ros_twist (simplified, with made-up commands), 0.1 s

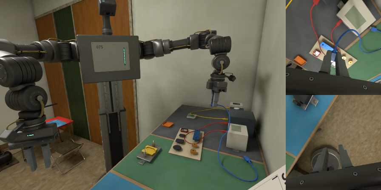R 552 -310 986, 8 0 -100, -5 -100 0, 27. L 483 446 1051, -3 -7 -100, 92 -38 0, 12. Base. Camera 1020 -136 1284, -91 33 -23, 35 94 -4

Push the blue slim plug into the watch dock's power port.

right_twist: {linear: {x: 0.000, y: 0.000, z: 0.000}, angular: {x: 0.00, y: 0.00, z: 0.00}}
right_gripper: {position: 0.027}
left_twist: {linear: {x: -0.096, y: 0.103, z: -0.016}, angular: {x: 0.00, y: -0.02, z: 1.81}}
left_gripper: {position: 0.000}
cmd_vel: {linear: {x: 0.000, y: 0.000}, angular: {z: 0.00}}
